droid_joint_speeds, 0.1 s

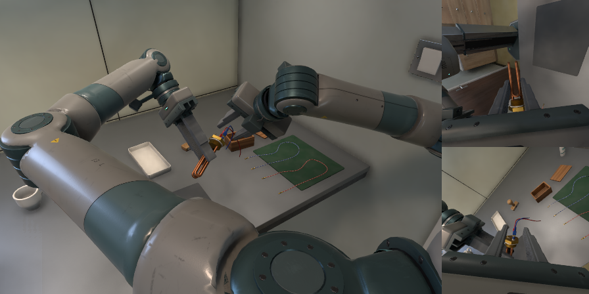R joints 80 -12 -75 93 -141 82 -66, 589 335 220, 56 49 -67, -6 -78 -62, 40. L joints 85 61 -82 80 130 -105 162, 531 387 172, -42 -56 -72, 52 51 -69, 27. Torso joints 727. Camera -44 280 609, 81 10 -57, 11 -99 -2

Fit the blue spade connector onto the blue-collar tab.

[0.02, 0.01, 0.01, 0.00, 0.03, 0.01, 0.00, 0.69, 0.00, 0.00, 0.00, -0.02, 0.00, -0.01, -0.02, 1.00, 0.000]
